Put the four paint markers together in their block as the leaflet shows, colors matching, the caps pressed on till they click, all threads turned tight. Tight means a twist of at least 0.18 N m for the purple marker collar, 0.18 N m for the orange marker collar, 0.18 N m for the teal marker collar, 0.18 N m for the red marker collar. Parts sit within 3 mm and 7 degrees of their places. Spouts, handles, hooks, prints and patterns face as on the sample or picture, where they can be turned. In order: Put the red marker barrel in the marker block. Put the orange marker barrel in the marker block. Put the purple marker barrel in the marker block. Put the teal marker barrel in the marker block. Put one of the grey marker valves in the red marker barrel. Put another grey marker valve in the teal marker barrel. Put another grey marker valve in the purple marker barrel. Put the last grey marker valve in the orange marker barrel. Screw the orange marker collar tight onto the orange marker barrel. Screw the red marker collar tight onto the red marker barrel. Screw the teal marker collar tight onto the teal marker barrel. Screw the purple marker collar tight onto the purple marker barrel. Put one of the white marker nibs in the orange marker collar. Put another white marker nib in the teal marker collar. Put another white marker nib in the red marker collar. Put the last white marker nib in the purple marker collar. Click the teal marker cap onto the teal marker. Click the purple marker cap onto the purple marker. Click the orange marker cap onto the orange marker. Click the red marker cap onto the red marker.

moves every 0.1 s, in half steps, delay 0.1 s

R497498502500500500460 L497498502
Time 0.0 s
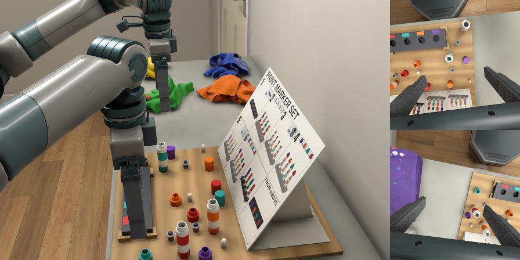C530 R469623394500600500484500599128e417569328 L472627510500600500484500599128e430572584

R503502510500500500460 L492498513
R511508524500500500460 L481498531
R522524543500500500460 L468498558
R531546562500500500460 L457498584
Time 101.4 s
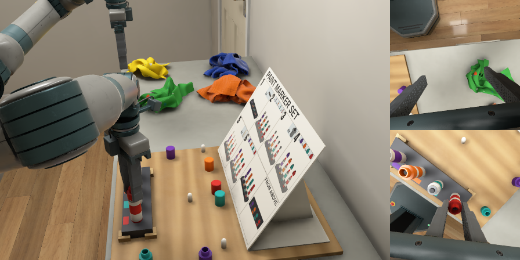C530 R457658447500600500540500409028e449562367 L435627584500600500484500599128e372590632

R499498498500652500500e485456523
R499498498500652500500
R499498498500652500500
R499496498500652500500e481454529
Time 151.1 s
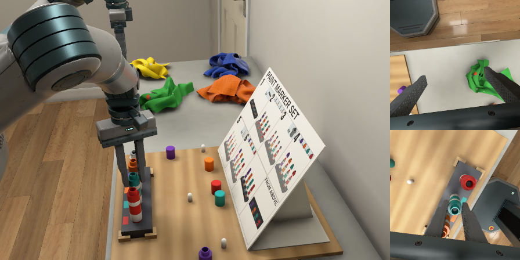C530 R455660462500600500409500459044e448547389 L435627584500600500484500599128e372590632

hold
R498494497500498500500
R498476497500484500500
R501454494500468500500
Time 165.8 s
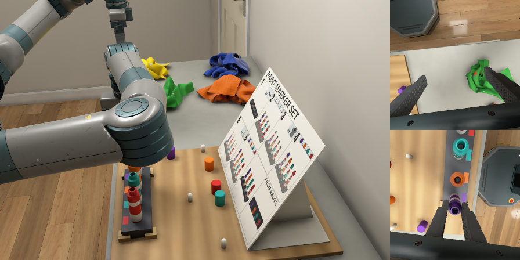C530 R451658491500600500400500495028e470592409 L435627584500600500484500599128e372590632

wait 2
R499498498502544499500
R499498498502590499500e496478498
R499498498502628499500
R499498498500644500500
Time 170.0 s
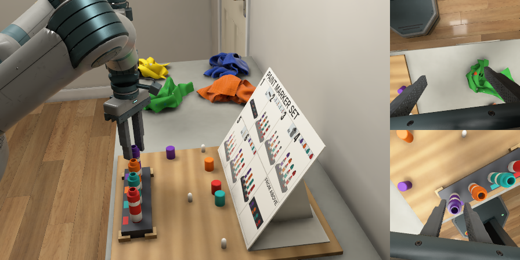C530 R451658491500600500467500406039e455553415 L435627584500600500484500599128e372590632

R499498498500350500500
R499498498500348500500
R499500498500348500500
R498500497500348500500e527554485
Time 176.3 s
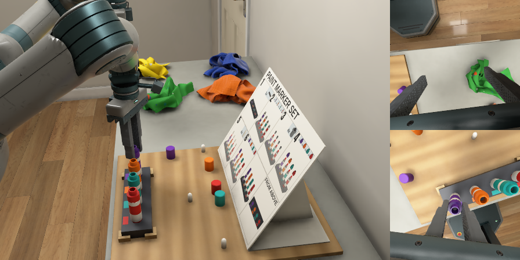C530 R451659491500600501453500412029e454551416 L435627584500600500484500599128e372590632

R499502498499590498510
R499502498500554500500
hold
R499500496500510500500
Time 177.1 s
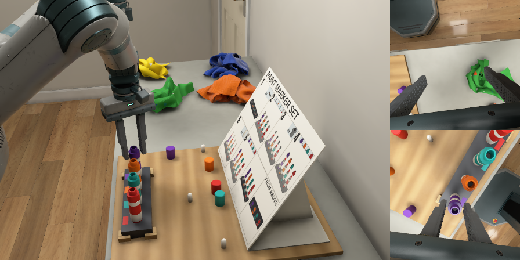C530 R451659491500600500414500450039e449545419 L435627584500600500484500599128e372590632

R499498498500358500500
R500498497500352500500
R499498498500350500500e536556481
R499498498500348500500
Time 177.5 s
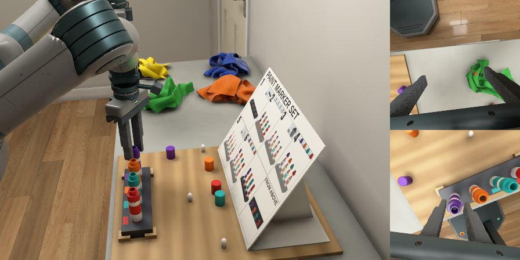C530 R451659491500600500467500406039e456554415 L435627584500600500484500599128e372590632

R499498498502348499500
R499500498502348499500
R499500496502348499500e525552487
R498500497500348500500
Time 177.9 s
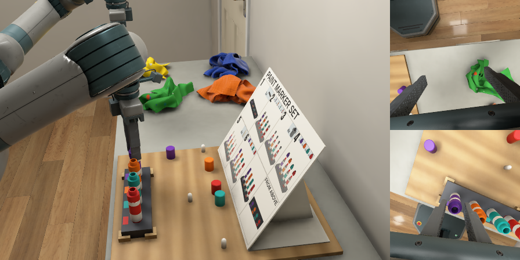C530 R451659492500600500546500411039e461562412 L434627585500600500484500599128e372590632

R499498498500348500500
R497498500500348500500
R499498498500350500500e518546494
R498498497500350500500
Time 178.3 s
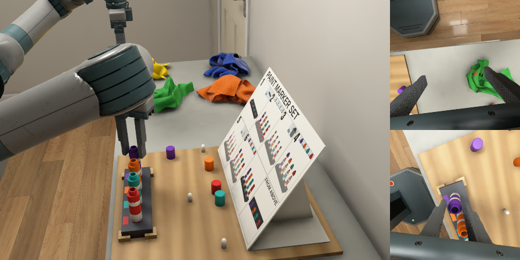C530 R451659491500600500599500483039e465572410 L435627585500600500484500599128e372590632

R498498497500348500500
R499500498500348500500e513540498
R499500498500348500500
R499500498500348500500
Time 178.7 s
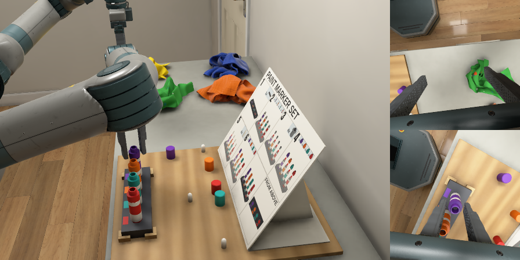C530 R451659491500600500586500552039e466576409 L435627584500600500484500599128e372590632

R499498498500348500500
R498498497500348500500e510536500
R499498498500348500500
R498498497500348500500
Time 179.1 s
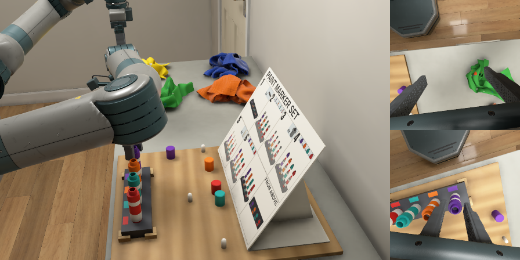C530 R451659491500600500511500599039e468583409 L435627584500600500484500599128e372590632

R499498498500350500500e509532498
R498500497500350500500
R499498498500348500500
R498500497500348500500e507532500
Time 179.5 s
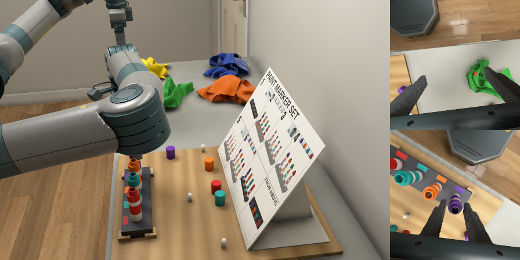C530 R451659491500600500443500582039e469587409 L435627584500600500484500599128e372590632

R499498498502352499500
R499498498500378500500
R499498498500410500500
R499498498500446500500
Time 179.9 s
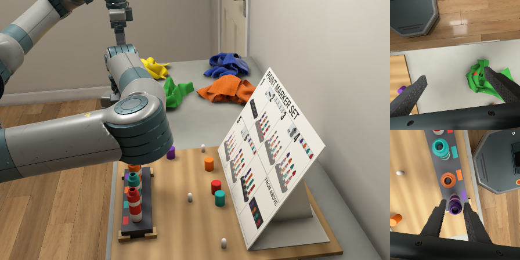C530 R451659491500600500401500512039e470592409 L435627584500600500484500599128e372590632

hold
hold
R498498497502498499461
hold
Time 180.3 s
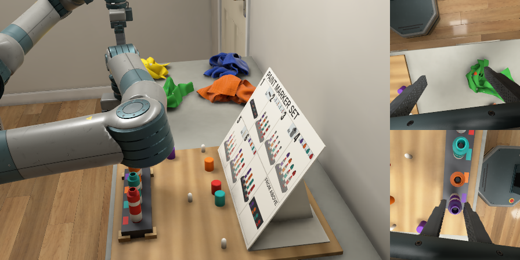C530 R451659491500600500400500495039e471593409 L435627584500600500484500599128e372590632

hold
hold
hold
hold
R499500498500546500500e498490504
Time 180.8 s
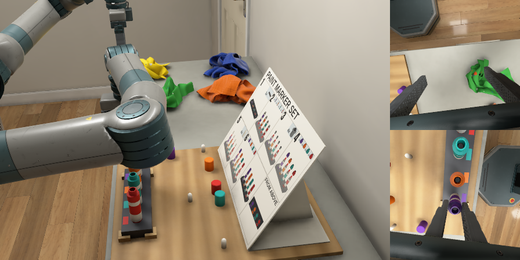C530 R451659491500600500400500495029e471593408 L435627584500600500484500599128e372590632

R499500498500592500500
R499500498500630500500
R499498498500644500500e494470502
R499498498500650500500
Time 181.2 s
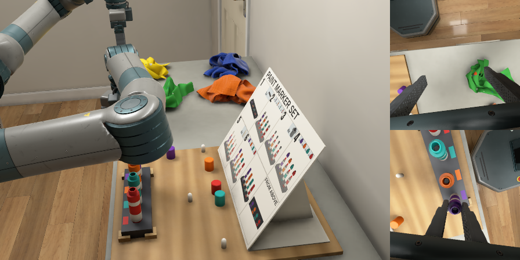C530 R451659491500600500413500549029e470590408 L434627584500600500484500599128e372590632

R499498498500652500500
R499498498500652500500e493468500
R499498498500652500500
R499498496500654500500
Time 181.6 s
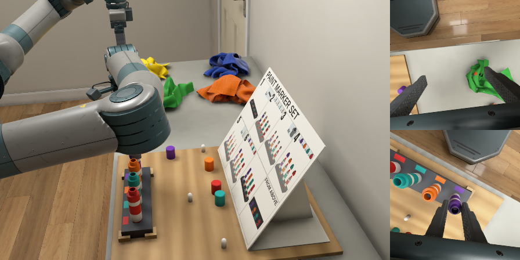C530 R451659492500600500475500597029e469585409 L435627584500600500484500599128e372590632

R499498496500654500500
R499498496500654500500e490464503
R498498497500652500500
R498498497499652498500
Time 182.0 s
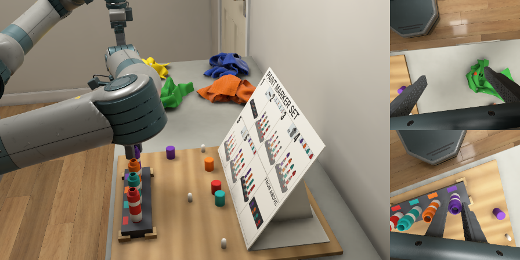C530 R451659491500600500555500584029e467580408 L435627585500600500484500599128e372590632

R498498497499654498500
R498498497500654500500e486460511
R498498497500654500500
R499496498500652500500
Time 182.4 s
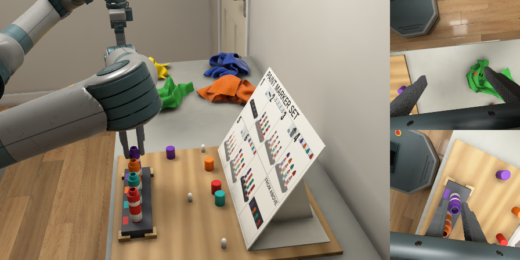C530 R451659491500600500596500527029e466575409 L435627585500600500484500599128e372590632

R499496498500652500500e482456513
R499496498500652500500
R499496498500654500500
R498496497500654500500
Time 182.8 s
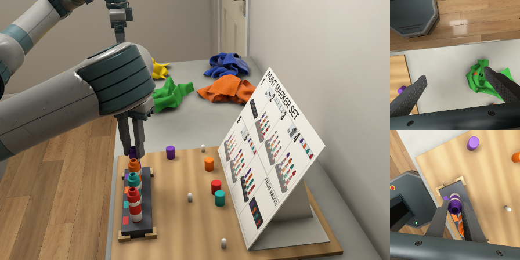C530 R451659492500600500580500439029e463567411 L435627584500600500484500599128e372590632

R498498497500654500500e476450515
R498498497500654500500
R498498497500652500500
R499498498499652498500
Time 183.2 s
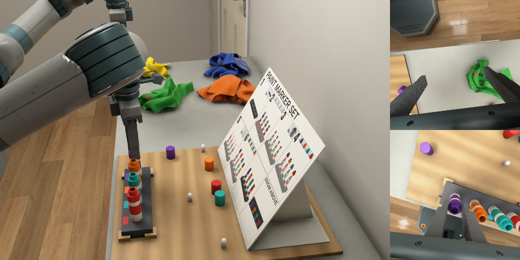C530 R451659491500600501509501400029e459559413 L435627584500600500484500599128e372590632

R499498498500648500500
R500498497500624500500e470454527
R499500496500592500500
R500500497500556500500
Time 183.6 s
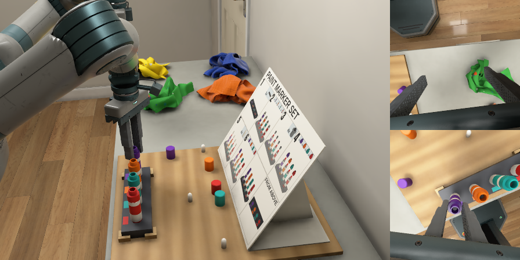C530 R451659492500600500443500418030e454551416 L434627585500600500484500599128e372590632

hold
R498500497500512500500
hold
hold
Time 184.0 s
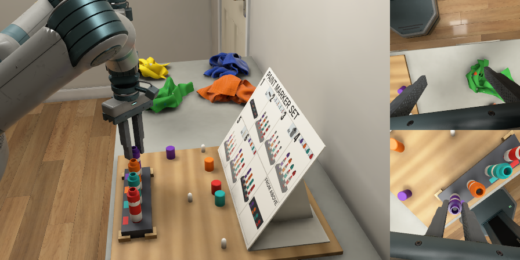C530 R451659491500600500434500425029e453550417 L435627584500600500484500599128e372590632

hold
R498500497500542500500
R498500497500576500516
R498500497500576500500
R499498498500552500500
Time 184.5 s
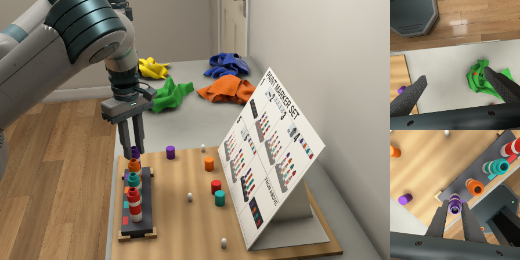C530 R451660491500600500419500441045e451547419 L435627584500600500484500599128e372590632

hold
R499494498500506500500
R499478498500488500500
R500456500500472500500
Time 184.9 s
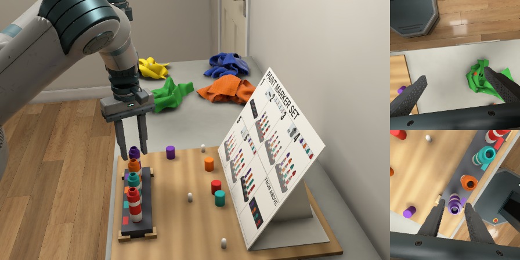C530 R451659491500600500411500454044e450546419 L435627584500600500484500599128e372590632

R506430505500460500500
R518414514500454500483
R544424532500454500500
R569448553500454500500
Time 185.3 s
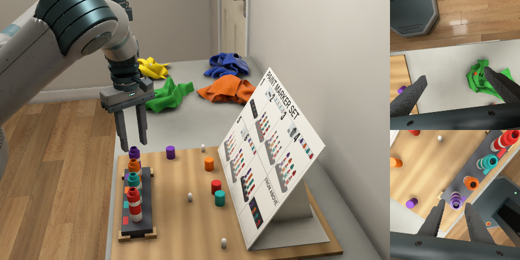C530 R453649493500600500422500437027e450545416 L434627584500600500484500599128e372590632

R587484568500454500500
R595516574500452500500
R596540576502452499500
R595554574502452499500
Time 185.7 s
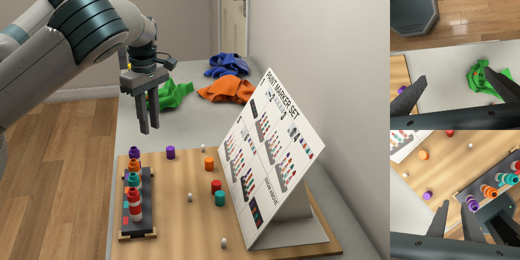C530 R464646502499600500438499421027e454551421 L435627585500600500484500599128e372590632

R595560572500454497500
R592566571500454497500
R592570571500454497500
R588572569502452499500
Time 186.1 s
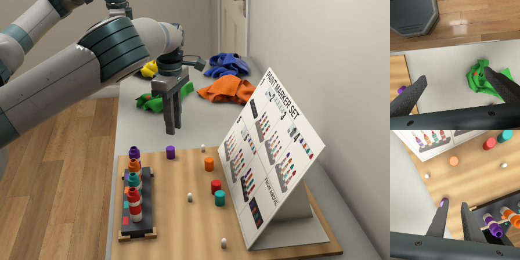C530 R479654513499600499460499408027e460566433 L435627584500600500484500599128e372590632

R582568564502452499500
R570562555502452496500
R554554542502452496500
R539544529502456496500
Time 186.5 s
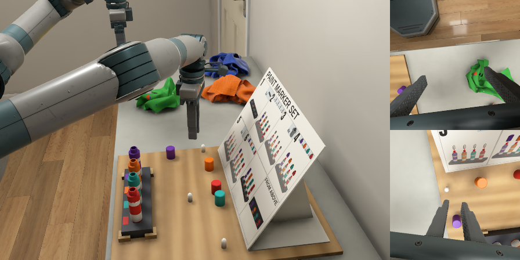C530 R494666525499600500488499401027e462584449 L435627585500600500484500599128e372590632

R521528515500468497500
R510514507
R503504500502492499500
hold
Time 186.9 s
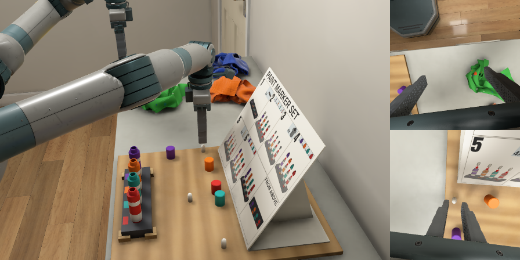C530 R498671528500600499505500400027e462588452 L435627584500600500484500599128e372590632

hold
hold
R499512498
R499524498
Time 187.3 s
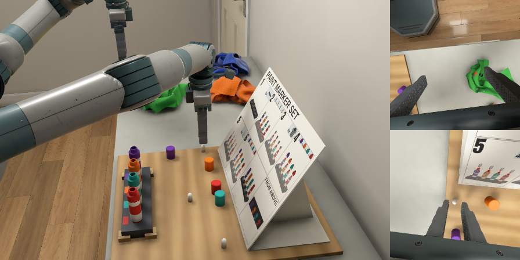C530 R498671528500600500506500400027e462589451 L435627584500600500484500599128e372590632

R499538498
R499540498
R498532497
R496522498
